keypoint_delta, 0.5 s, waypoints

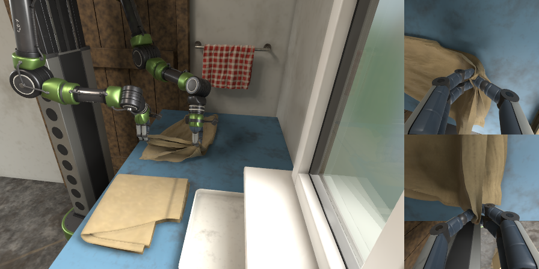R -234 523 922, 2 99 12, -14 12 -98, 0, tips 0 -3 144, 12 11 145, -12 9 147. L -13 522 877, 3 98 21, -14 21 -97, 0, tips 0 8 143, 12 -3 146, -12 -2 146. Base. Camera 597, 1 48 88, 100 -2 0

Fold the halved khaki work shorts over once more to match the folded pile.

R501496505499500499499499499t500528480i500479490m500473485 L501496507500501496500501496t500474484i500523486m500524486
